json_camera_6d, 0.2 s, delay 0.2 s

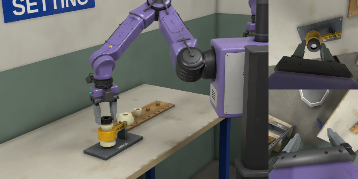R 512 -155 1799, 4 95 30, -100 4 -1, 94. L -103 106 1582, 4 95 30, 88 -18 45, 51. Base. Camera 697, -4 -95 -30
{"right": {"position": [0.512, -0.155, 1.799], "rotation": [0.026, 0.301, -0.953, -0.999, 0.044, -0.014], "gripper": 0.094}, "left": {"position": [-0.103, 0.106, 1.582], "rotation": [-0.479, -0.245, 0.843, 0.877, -0.180, 0.446], "gripper": 0.051}, "base": [0.000, 0.000, 0.000]}

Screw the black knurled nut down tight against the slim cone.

{"right": {"position": [0.512, -0.155, 1.799], "rotation": [0.026, 0.301, -0.953, -0.999, 0.044, -0.014], "gripper": 0.094}, "left": {"position": [-0.103, 0.106, 1.581], "rotation": [-0.180, -0.288, 0.940, 0.983, -0.095, 0.159], "gripper": 0.032}, "base": [0.000, 0.000, 0.000]}
